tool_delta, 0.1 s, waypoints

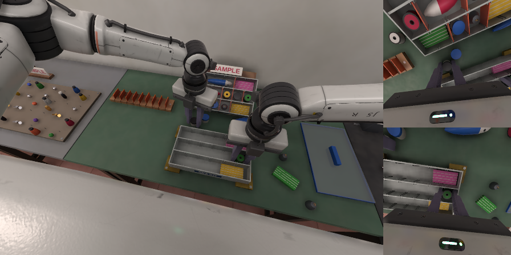R 156 466 187, 0 100 0, 97 0 -23, 31. L 9 471 336, 0 100 0, 89 0 -46, 28. Base. Camera 485, 0 84 55, 100 0 0

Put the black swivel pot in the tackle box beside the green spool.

R500500500 L500500500500499499498 B500500500
